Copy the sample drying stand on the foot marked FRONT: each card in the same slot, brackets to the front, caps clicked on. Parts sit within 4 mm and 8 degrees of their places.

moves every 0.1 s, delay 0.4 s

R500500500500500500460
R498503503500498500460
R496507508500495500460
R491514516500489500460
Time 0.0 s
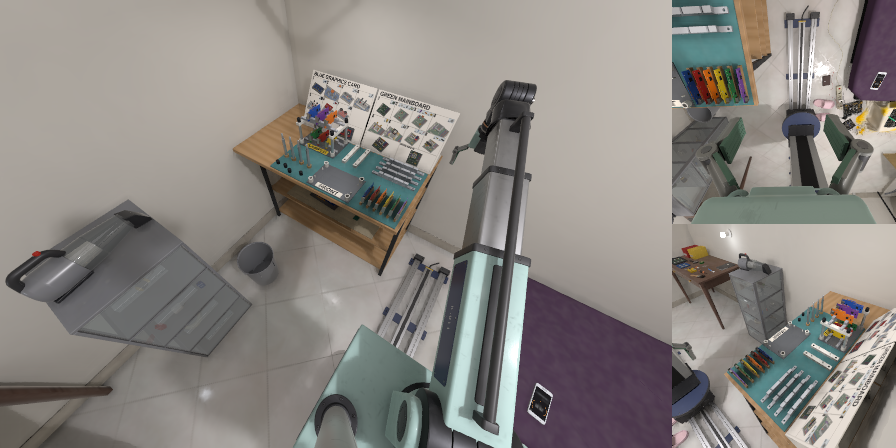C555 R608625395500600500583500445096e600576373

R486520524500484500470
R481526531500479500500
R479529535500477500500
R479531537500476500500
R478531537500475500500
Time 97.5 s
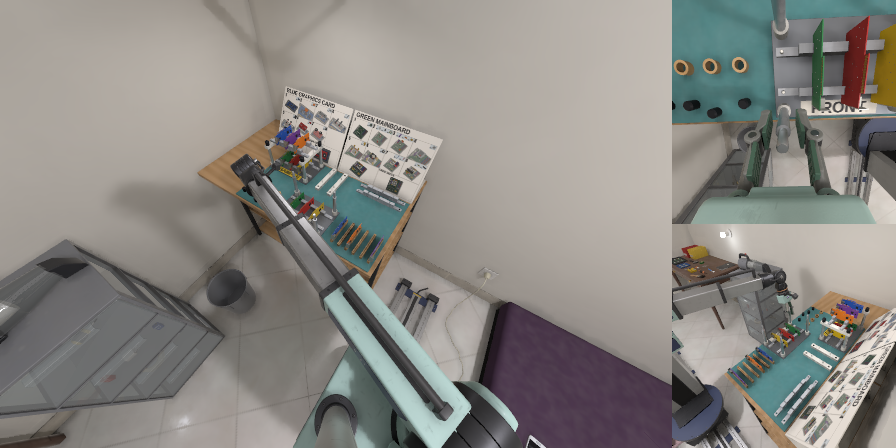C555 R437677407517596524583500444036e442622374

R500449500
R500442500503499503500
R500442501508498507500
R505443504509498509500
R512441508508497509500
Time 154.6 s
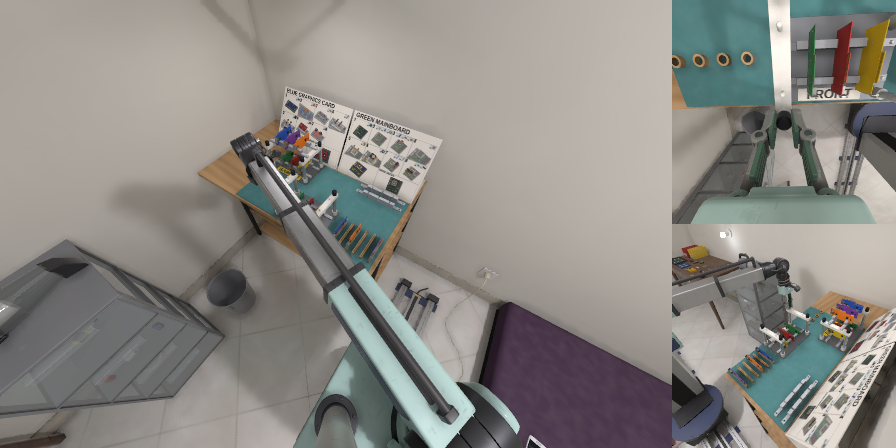C555 R436662407508599514583501444018e445608379

hold
hold
R500505500499500499512
R500501500
hold
R500495500500500500500
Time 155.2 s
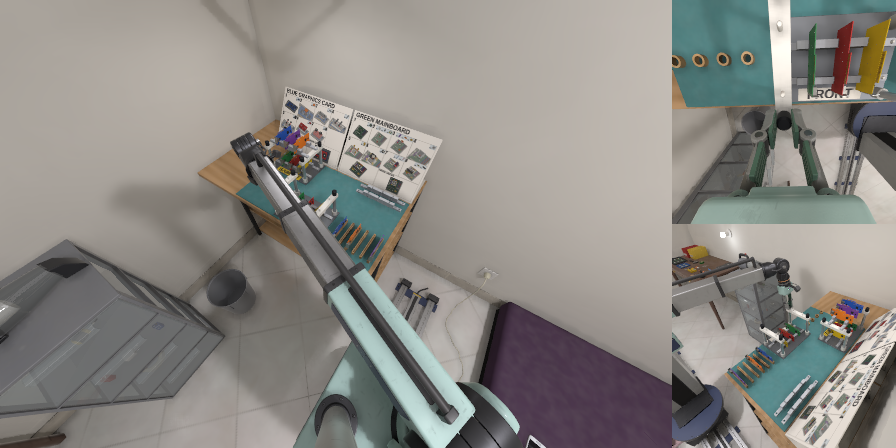C555 R436662408508599514583501444018e445608380

R500487500
R501478501500499500500
R510464502500493501500
R522455503499486501500
R540464506498480501500
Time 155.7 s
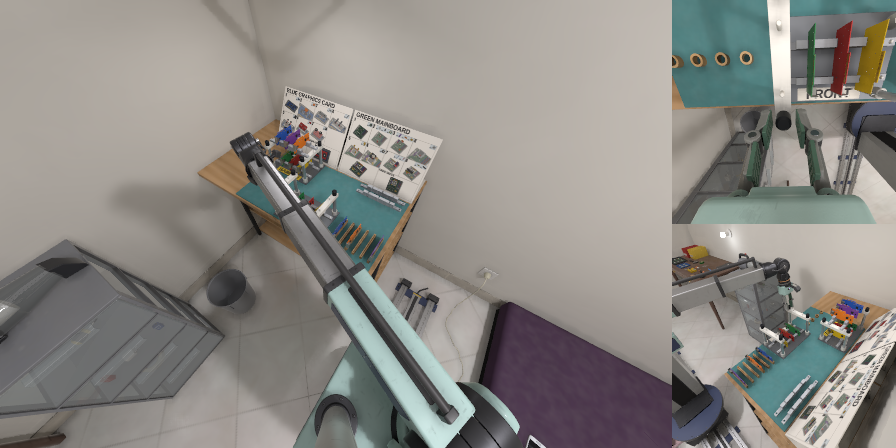C555 R436661407509599513583500444030e445607379

R556480509498476501500
R566500511497475501500
R570512511497474500500
R571518511497474500500
R571521511498474500500
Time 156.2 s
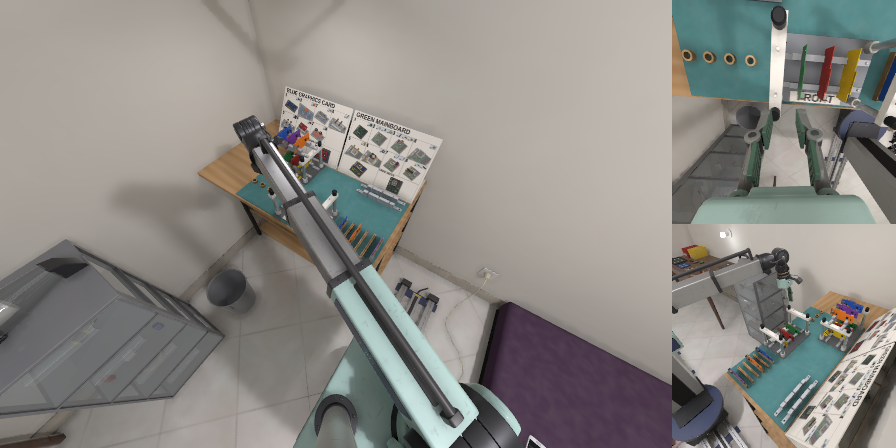C555 R446648409505599513592500460030e456595380

R571522512498474500500
R570522511498474500500
R570521511498474500500
R570521511497475499500
R571521511497475499500
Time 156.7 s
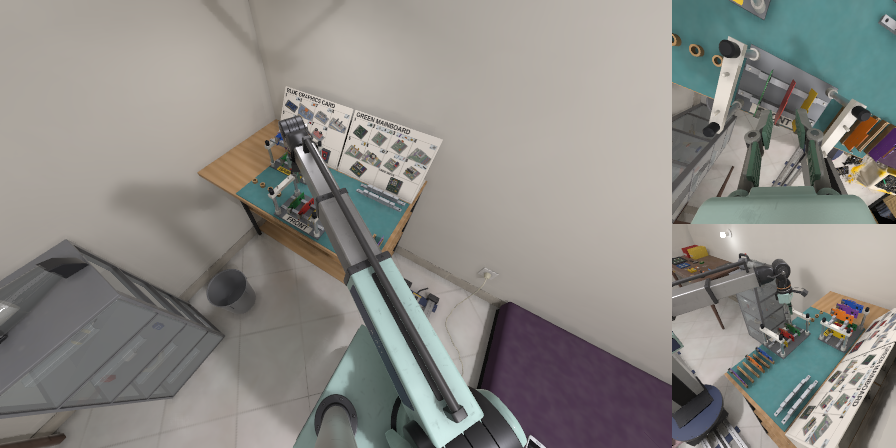C555 R478656413500600510600500499030e484601384

R570521511498475499500
R570521511498474499500
R571522511498474498500
R571522511498474498500
R571522511498474498500
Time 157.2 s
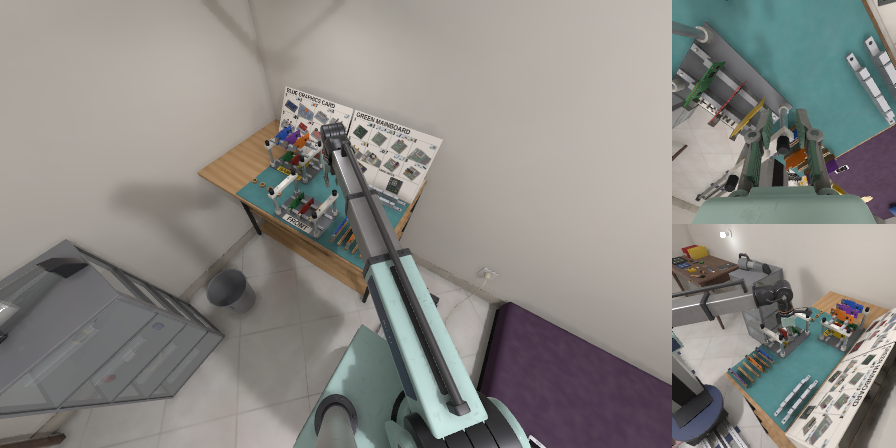C555 R504663417498600506595500531030e511608390

R570523511498474498500
R568525511498475498500
R561529510498476498500
R552531508499479498500
R535531505499484498500
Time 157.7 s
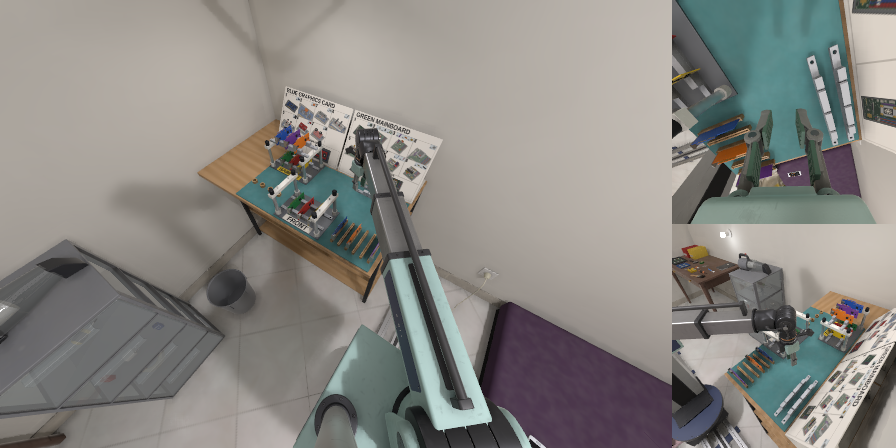C555 R532672422498600502578500563030e536616395

R520526503500490498500
R507517501
R502509500500498499500
hold
hold
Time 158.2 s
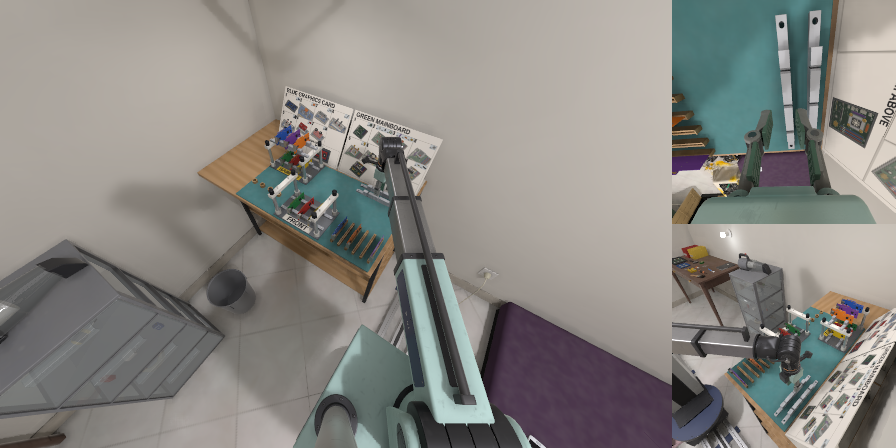C555 R551684424499600500558500582030e551626399

hold
R500505500
R500509500
R500514500
R500516500
R500516500
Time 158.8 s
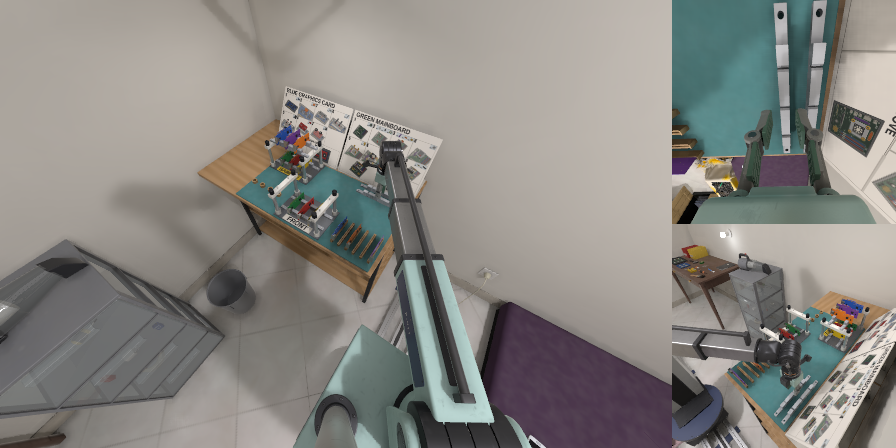C555 R552686424500600500556500583030e551628400

R500516500
R500515500
R500514500
R500510500
hold
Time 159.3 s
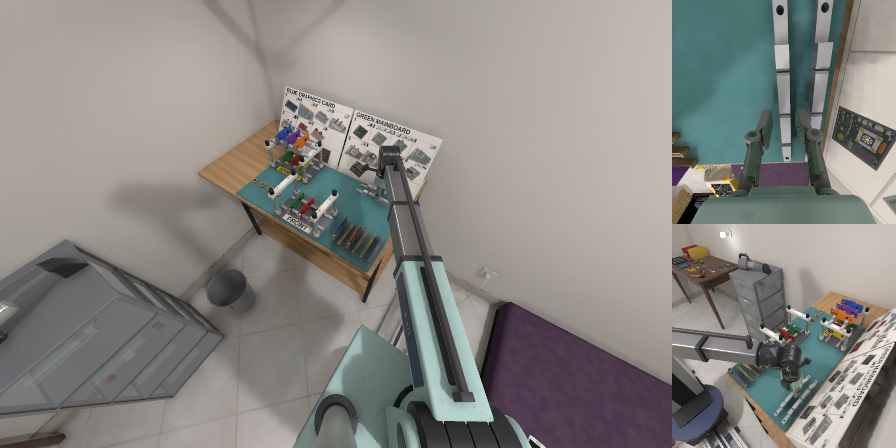C555 R552693424500600500556500583030e551633400

R500502500
hold
hold
R500500500500500500470
hold
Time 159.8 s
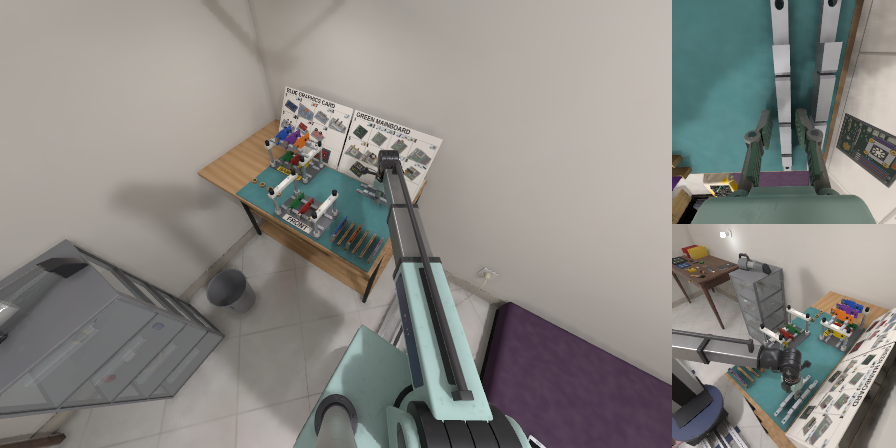C555 R552696424500600500556500583030e551637400

hold
hold
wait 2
R500495500
R500486500
R499470500
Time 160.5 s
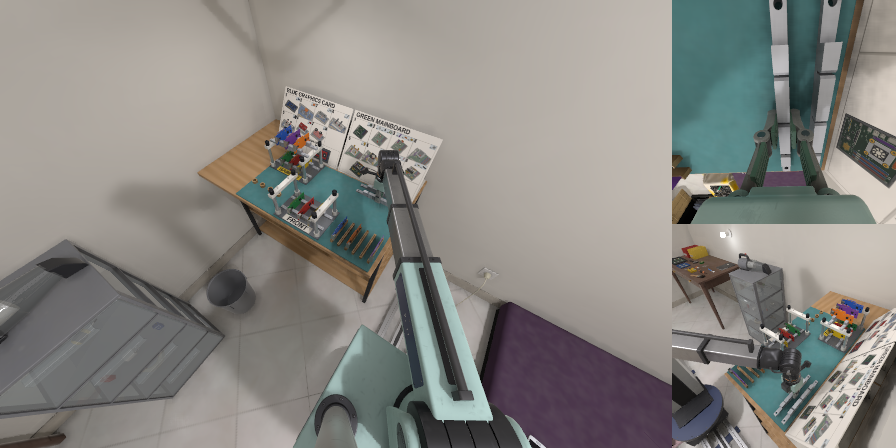C555 R552696425500600500556500583013e551637400

R496454499
R488442497
R478437493
R466441489
R454449486
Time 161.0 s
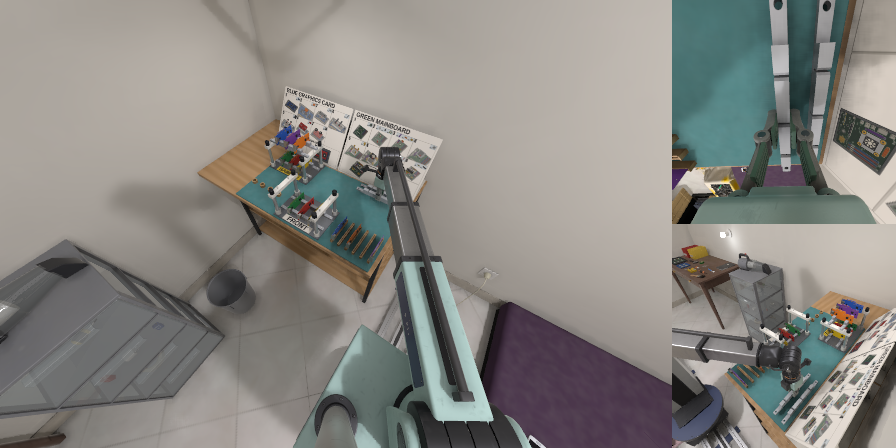C555 R551686424500600500556500583013e551630399

R445460483
R438469481
R435475480
R434479480
R433480480
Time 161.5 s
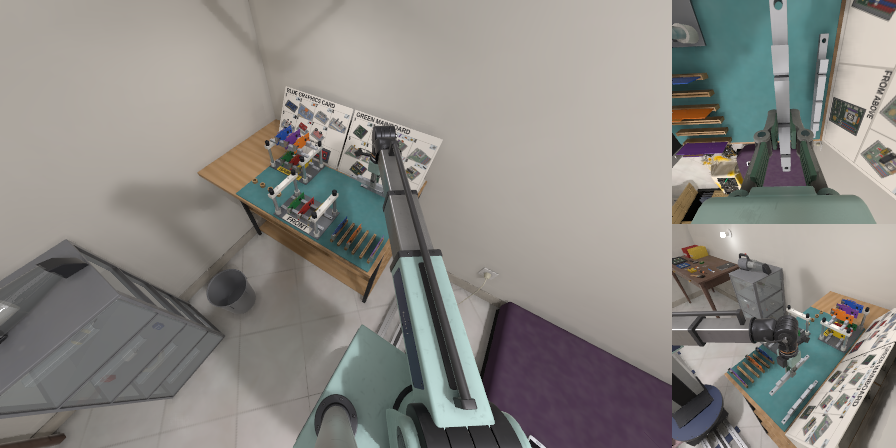C555 R536665420501600500557499582013e539611395

R433481480
R432481479
R432481479
R432480479
R433481479
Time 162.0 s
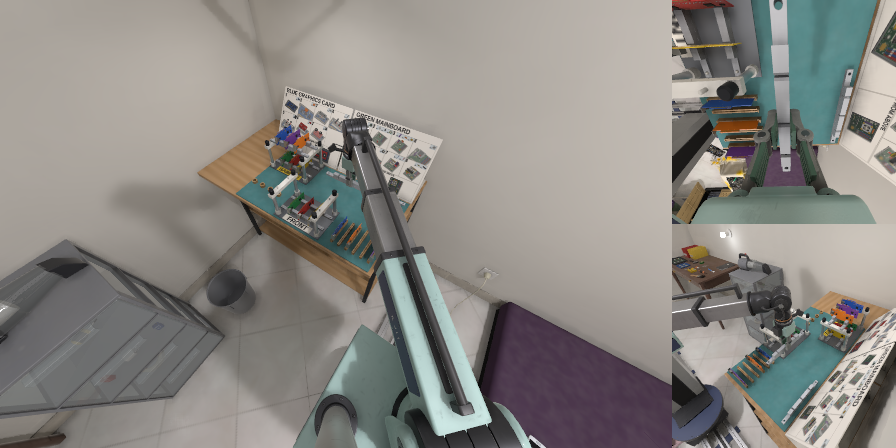C555 R509656412501600500556499583013e516603388

R432484480
R431487480
R436497481
R447512484
R463524488
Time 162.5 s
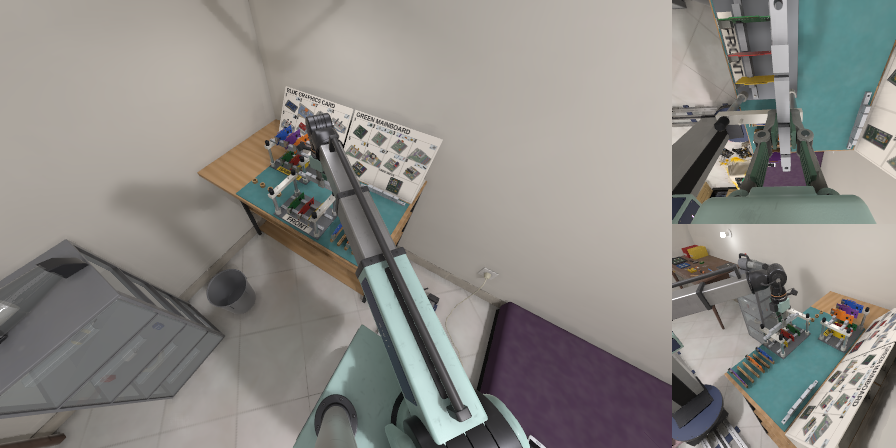C555 R484649405501600500557499582013e492596381

R480528494
R492522497
R498513499
hold
hold
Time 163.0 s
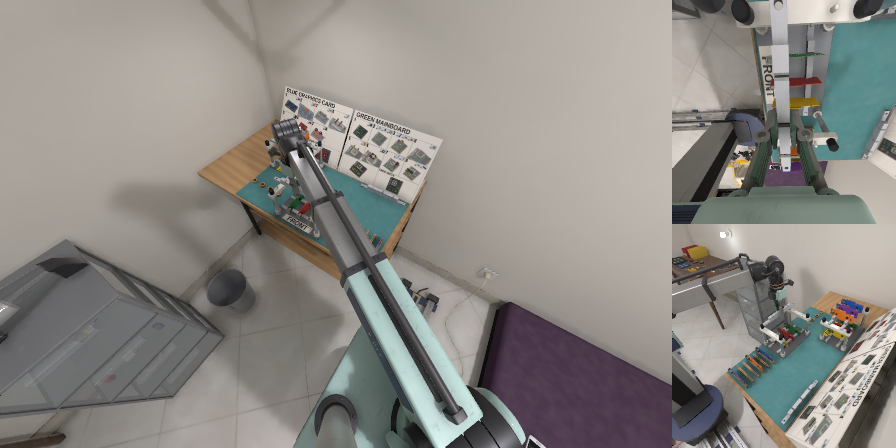C555 R464655399501600500556500583013e475600377

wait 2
R500501501
R501503501500499500500
R501505501
R500506501
R500507500
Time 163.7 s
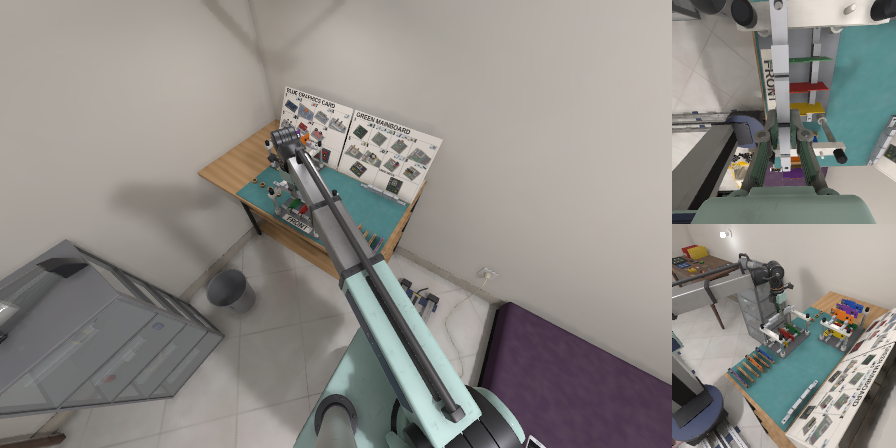C555 R463657399500600500556500583013e474602376

R500507500
R500508500
R500508500
R500508500
R500507500
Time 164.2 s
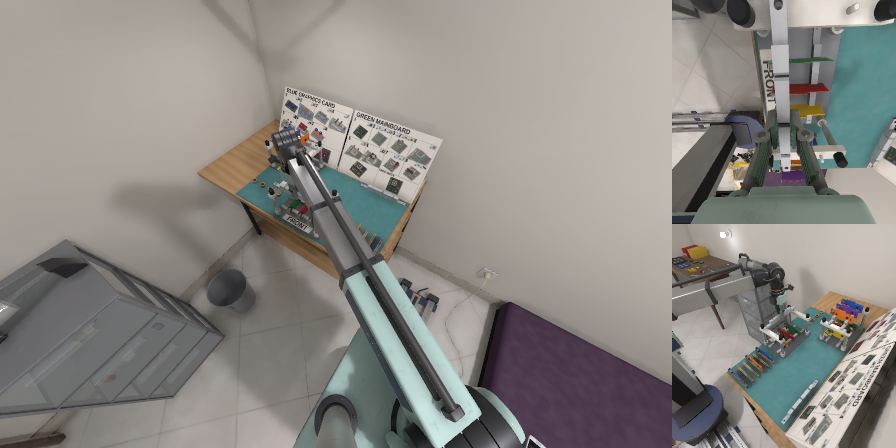C555 R463660399500600500556500583013e474605377

R500506500
hold
hold
hold
R500502500500500500515
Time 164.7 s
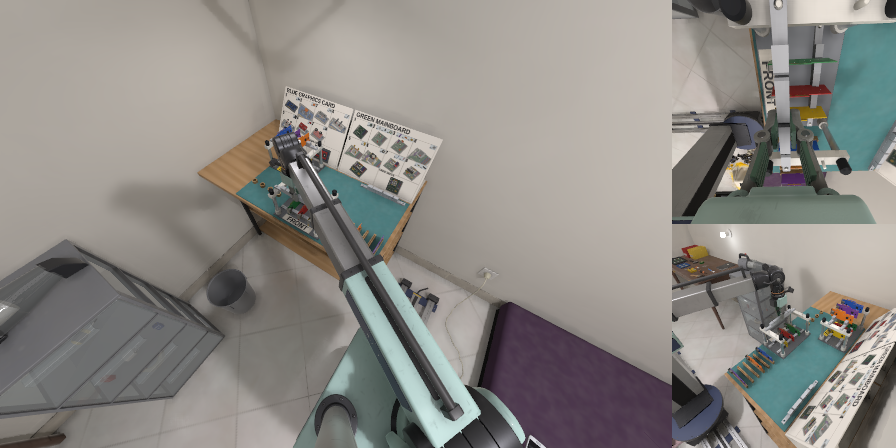C555 R463662399500600500556500583013e474607377

hold
hold
hold
R500497500
R500488500
R501476501
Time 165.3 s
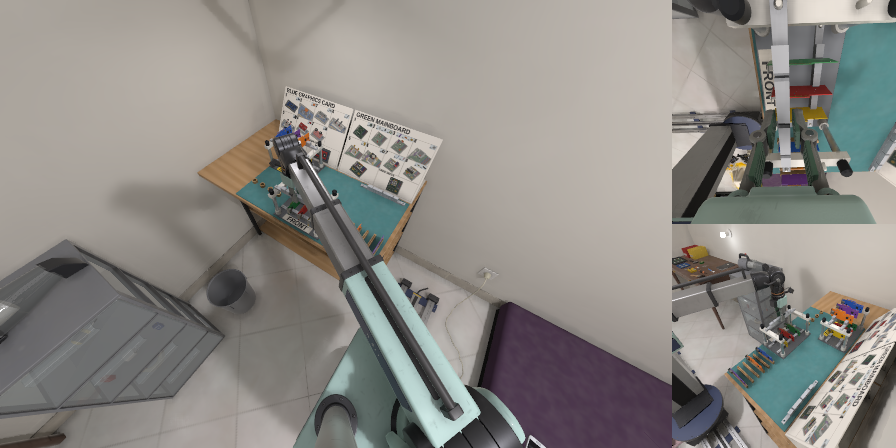C555 R463663399500600500556500583028e474608377

R504459502
R513452505
R528455510
R544469516
R556488521
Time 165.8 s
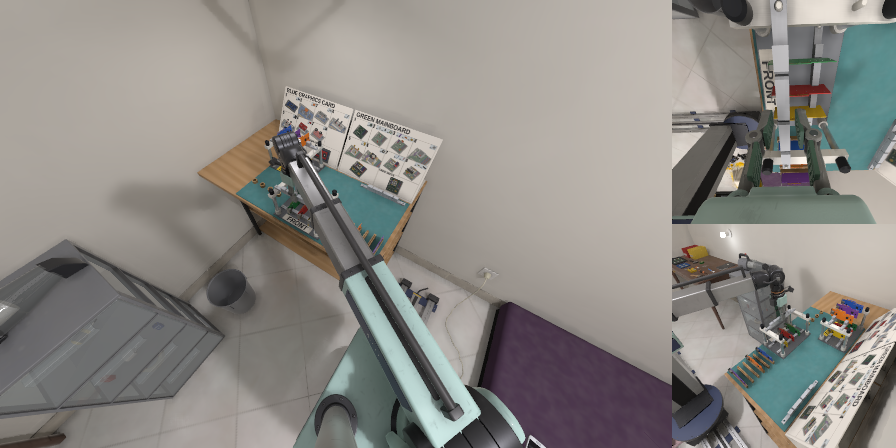C555 R464657399500600500556500583028e475602377

R561505523
R562516523
R562521523
R562523523
R562523523
